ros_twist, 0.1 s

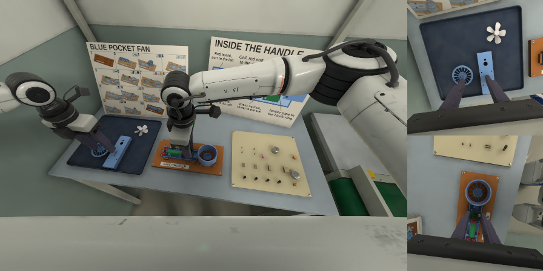R 385 54 54, 0 -1 -100, -99 14 0, 34. L 400 383 45, 0 0 -100, -15 -99 0, 62. Base. Head 0 55. Camera 142 0 493, 57 0 -82, 0 -100 0

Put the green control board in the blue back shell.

right_twist: {linear: {x: 0.003, y: 0.006, z: -0.012}, angular: {x: 0.00, y: 0.00, z: 0.00}}
right_gripper: {position: 0.028}
left_twist: {linear: {x: 0.000, y: 0.000, z: 0.000}, angular: {x: 0.00, y: 0.00, z: 0.00}}
left_gripper: {position: 0.062}
cmd_vel: {linear: {x: 0.000, y: 0.000}, angular: {z: 0.00}}
head: {pan: 0.00, tilt: 0.00}
